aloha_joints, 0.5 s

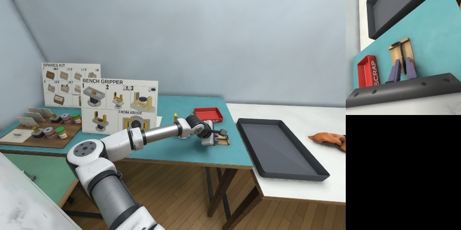R joints -81 90 95 119 97 41 35, 766 73 876, 59 -39 -71, -80 -37 -47, 15. Torso joints 583. Base. Camera 246 41 1388, 70 38 -61, 48 -88 0
[-1.419, 1.575, 1.653, 2.076, 1.690, 0.720, 0.609, 0.13, 0.583, 0.000, 0.000, 0.000]

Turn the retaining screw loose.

[-1.480, 1.666, 1.535, 2.146, 1.584, 0.799, 0.569, 0.14, 0.583, 0.000, 0.000, 0.000]
